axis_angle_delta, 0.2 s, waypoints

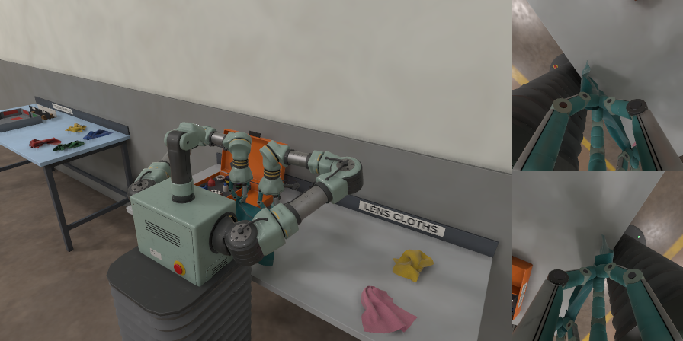R 367 -91 265, 0 0 -100, -100 4 0, 0, tips 0 -8 144, 7 -1 143, -6 5 143. L 372 55 264, 0 0 -100, 100 -3 0, 0, tips 0 8 144, 7 0 143, -7 -5 144. Base. Camera -569 -685 966, 74 52 -43, 58 -81 1

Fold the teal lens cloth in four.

right position: 2.6 -0.1 -3.8; rotation: 0.46 -0.87 0.20 0.1; gripper: 0.0; thumb: 0.0 1.0 -0.6; index: -1.4 -0.4 -0.8; middle: 1.4 -1.0 -1.0
left position: 2.6 -0.1 -3.8; rotation: -0.14 -0.96 0.23 0.1; thumb: 0.0 -1.0 -0.6; index: -1.5 0.4 -0.9; middle: 1.5 0.9 -1.1
base: 0.0 0.0 0.0
